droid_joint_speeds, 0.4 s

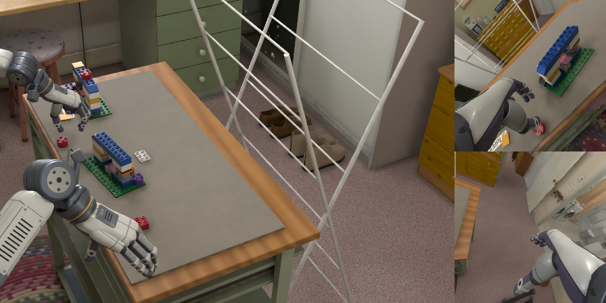R joints 94 30 -69 94 -118 95 -123, 615 -107 295, 0 0 -100, 100 0 0, 96, tips 15 -12 123, 21 106 124, 4 106 125, -13 107 122, -28 104 102. L joints 78 124 -93 123 71 -41 30, 313 566 93, 1 -1 -100, -93 -36 0, 41, tips 15 -19 124, 24 -74 125, 6 -74 125, -10 -40 66, -22 -39 59. Torso joints 694. Base. Camera 855 -947 1214, -5 79 -61, 100 9 4

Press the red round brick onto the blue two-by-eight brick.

[-0.02, 0.01, -0.01, 0.01, -0.01, -0.01, 0.01, 0.00, 0.000, 0.000, 0.000, 0.000, 0.000, 0.000, 0.000, 0.000, 0.000, 0.000, 0.000, 0.000, 0.000, 0.000, 0.000, -0.01, 0.11, -0.33, -0.18, 0.40, 0.38, -0.86, 0.58, 0.000, 0.000, 0.000, 0.000, 0.000, 0.000, 0.000, 0.000, 0.000, 0.000, 0.000, 0.000, 0.000, 0.000, 0.000, 0.011, 0.000, 0.000, 0.000]
